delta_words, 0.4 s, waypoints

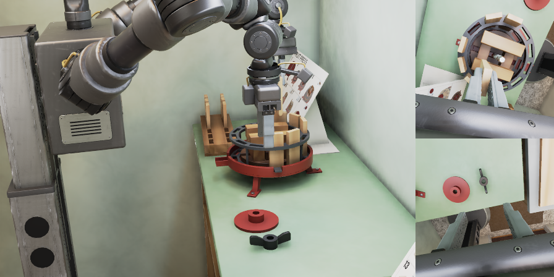R 101 405 1120, 0 100 0, 9 0 -100, 60. L 182 398 1559, 5 97 -23, -98 0 -20, 11. Base. Camera 676, -2 34 94, 100 6 0

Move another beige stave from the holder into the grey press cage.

R right 0 tipaway 0 L right 51 down 3 near 72 cw 34 close 11 B500500500
